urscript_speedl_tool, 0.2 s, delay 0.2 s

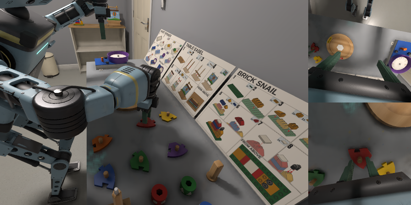R -3 448 509, 0 100 -1, 31 1 95, 36. L -250 174 826, 0 100 0, -29 0 96, 110. Base. Camera 488, 4 58 81, 100 -7 0

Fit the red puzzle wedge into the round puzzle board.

speedl(in_tool([-0.002, -0.003, 0.006, 0.00, 0.00, 0.00]), a=5) # right
rq_move(172) # right
speedl(in_tool([0.000, 0.000, 0.000, 0.00, 0.00, 0.00]), a=5) # left
rq_move(0) # left
set_base([0.000, 0.000, 0.00])
